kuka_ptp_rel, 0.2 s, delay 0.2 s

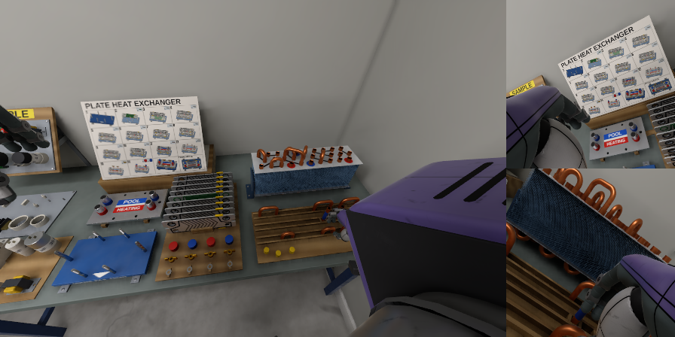R joints -31 1 38 126 40 -34 -17, 232 -405 66, 32 -11 -94, 89 -31 34, 27, tips 16 26 124, 23 68 125, 7 68 125, -10 41 66. L joints 125 58 -83 127 -99 91 -111, 408 168 444, 0 0 -100, -100 0 0, 96, tips 15 12 123, 21 -106 124, 4 -106 125, -13 -107 122. Torso joints 518. Base. Head -27 44. Camera 102 -37 610, 64 -33 -70, -46 -89 0

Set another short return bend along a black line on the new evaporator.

R: PTP_REL {A1 0.37, A2 2.65, A3 -2.83, A4 -3.81, A5 -2.76, A6 3.73, A7 3.35}
R: GRIP(18.5)
R: SET_thumb({thumb_x -0.1, thumb_y 3.2, thumb_z 0.0})
R: SET_index({index_x 0.0, index_y -3.2, index_z 0.0})
R: SET_middle({middle_x 0.0, middle_y -3.8, middle_z 0.0})
